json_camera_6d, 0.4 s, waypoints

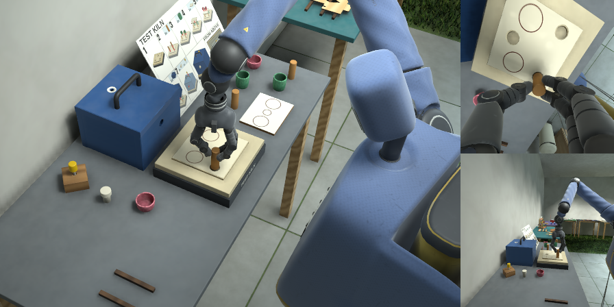R -45 -7 1683, -3 69 72, 100 6 -2, 13, tips 0 -19 176, 15 18 178, -15 16 178. Base. Camera 2164, 5 -68 -73
{"arm": {"position": [-0.045, -0.007, 1.683], "rotation": [0.059, -0.721, 0.691, 0.998, 0.064, -0.018], "gripper": 0.013, "thumb": [0.000, -0.019, 0.176], "index": [0.015, 0.018, 0.178], "middle": [-0.015, 0.016, 0.178]}, "base": [0.000, 0.000, 0.000]}

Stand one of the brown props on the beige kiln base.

{"arm": {"position": [-0.044, -0.001, 1.688], "rotation": [0.059, -0.725, 0.686, 0.997, 0.073, -0.009], "gripper": 0.015, "thumb": [0.000, -0.021, 0.176], "index": [0.015, 0.019, 0.178], "middle": [-0.015, 0.018, 0.178]}, "base": [0.000, 0.000, 0.000]}
